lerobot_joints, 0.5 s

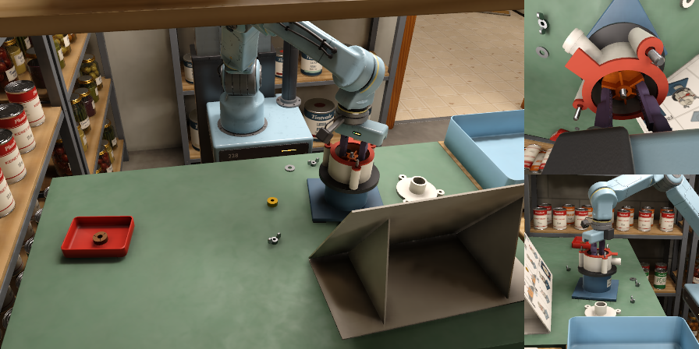R joints 12 38 50 82 -56 88 -124, 588 160 135, 0 -1 -100, 66 75 -1, 31. Torso joints 422. Base. Camera 1390 -173 721, -78 14 -61, 17 98 1
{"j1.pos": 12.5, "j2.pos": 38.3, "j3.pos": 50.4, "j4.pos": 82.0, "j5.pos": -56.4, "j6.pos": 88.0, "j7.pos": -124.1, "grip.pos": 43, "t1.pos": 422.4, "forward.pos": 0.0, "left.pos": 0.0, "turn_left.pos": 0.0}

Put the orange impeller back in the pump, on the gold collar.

{"j1.pos": 12.5, "j2.pos": 38.6, "j3.pos": 50.3, "j4.pos": 82.7, "j5.pos": -56.3, "j6.pos": 86.9, "j7.pos": -123.4, "grip.pos": 0, "t1.pos": 422.3, "forward.pos": -0.1, "left.pos": -0.1, "turn_left.pos": 0.0}
